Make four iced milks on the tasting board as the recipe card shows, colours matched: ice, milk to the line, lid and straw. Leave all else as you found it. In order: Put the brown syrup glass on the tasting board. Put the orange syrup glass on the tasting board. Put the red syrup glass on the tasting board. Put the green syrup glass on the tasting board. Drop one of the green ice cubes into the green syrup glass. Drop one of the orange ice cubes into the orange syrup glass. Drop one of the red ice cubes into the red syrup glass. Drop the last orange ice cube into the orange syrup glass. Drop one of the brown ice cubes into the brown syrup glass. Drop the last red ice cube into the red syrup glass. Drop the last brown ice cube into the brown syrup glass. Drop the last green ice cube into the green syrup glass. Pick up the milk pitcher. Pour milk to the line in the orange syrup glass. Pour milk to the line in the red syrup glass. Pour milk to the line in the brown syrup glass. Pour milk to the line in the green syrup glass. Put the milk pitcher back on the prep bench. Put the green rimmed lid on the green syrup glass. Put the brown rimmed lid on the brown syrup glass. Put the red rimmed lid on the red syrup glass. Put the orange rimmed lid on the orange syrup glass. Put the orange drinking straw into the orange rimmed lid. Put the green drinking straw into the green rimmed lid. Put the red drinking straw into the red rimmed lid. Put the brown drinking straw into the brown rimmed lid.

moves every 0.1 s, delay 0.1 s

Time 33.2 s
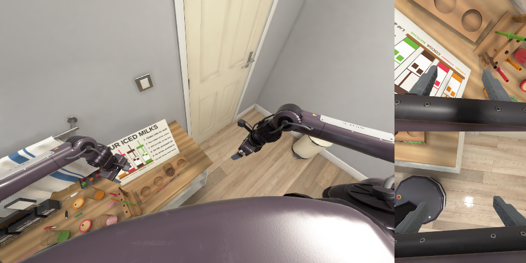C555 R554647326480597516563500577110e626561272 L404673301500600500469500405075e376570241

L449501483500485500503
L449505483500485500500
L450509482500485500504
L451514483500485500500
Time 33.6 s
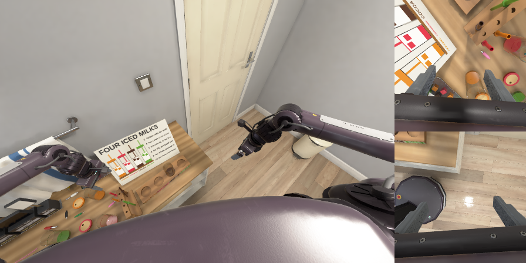C555 R554647326480597516563500577110e626561273 L381674294500600500492500400081e374565231

L453519484501486500500
L456522484501487500500
L460521485500488501500e503508508
L469517489500491501500
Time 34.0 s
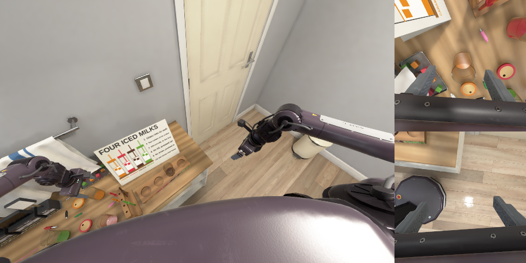C555 R554647326480597516563500577110e626561273 L360682287501600501513500401082e374566230

L479511493500494501505
L490505495500497500500
hold
L501499499500500500497
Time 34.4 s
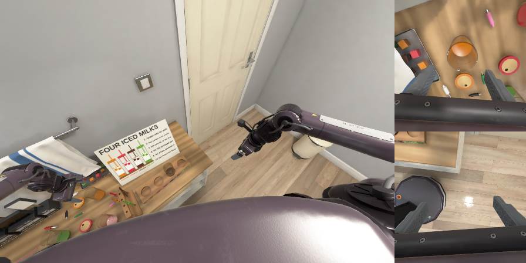C555 R554647326480597516563500577110e627561273 L350688283500600500523500403087e375569232

hold
hold
hold
hold
